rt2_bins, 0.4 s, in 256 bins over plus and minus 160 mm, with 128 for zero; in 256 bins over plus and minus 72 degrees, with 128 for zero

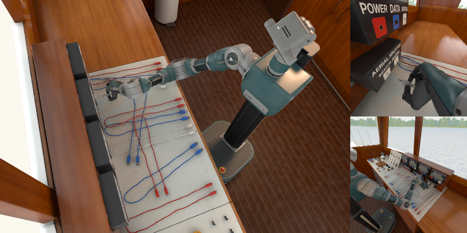R 549 -515 859, 48 -17 -86, -34 -94 0, 3, tips 19 34 106, 18 58 108, 6 45 62, -10 43 56, -22 42 51. Base. Camera 810 165 1985, -36 -30 -89, -75 65 8

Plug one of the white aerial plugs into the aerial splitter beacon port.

0 139 125 138 127 126 128 255 128 128 128 128 128 128 128 128 128 128 128 128 128 128 128 128 128 128
